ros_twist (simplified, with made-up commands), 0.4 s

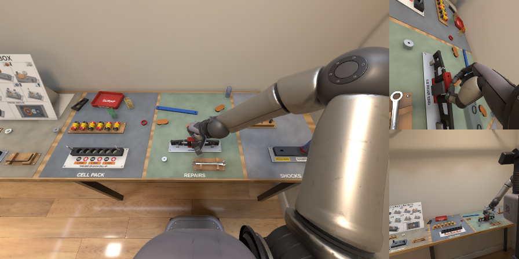R 448 -2 68, 0 0 -100, 75 66 0, 1, tips 14 28 90, 15 47 92, 6 38 53, -8 35 48. Base. Head 0 56. Camera 121 -3 620, 56 0 -83, 0 -100 0

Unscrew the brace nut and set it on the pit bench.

twist: {linear: {x: -0.004, y: 0.004, z: 0.000}, angular: {x: 0.00, y: 0.00, z: 2.01}}
gripper: {position: 0.001}
thumb: {thumb_x: 0.000, thumb_y: 0.000, thumb_z: 0.000}
index: {index_x: 0.000, index_y: 0.000, index_z: 0.000}
middle: {middle_x: 0.000, middle_y: 0.000, middle_z: 0.000}
ring: {ring_x: 0.000, ring_y: 0.000, ring_z: 0.000}
cmd_vel: {linear: {x: 0.000, y: 0.000}, angular: {z: 0.000}}
head: {pan: 0.00, tilt: 0.00}
